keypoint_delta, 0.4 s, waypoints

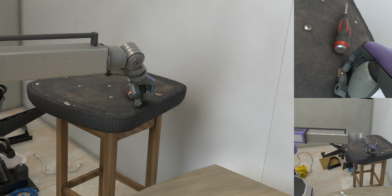R 18 587 1497, 16 99 -3, 21 0 98, 0, tips 17 37 103, 19 58 103, 7 34 82, -8 30 74, -18 31 66. Camera 783, 2 35 94, 100 -7 0

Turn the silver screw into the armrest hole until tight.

R516502495448503518475503498t500502499i500496498m500500497r500500498l501501499
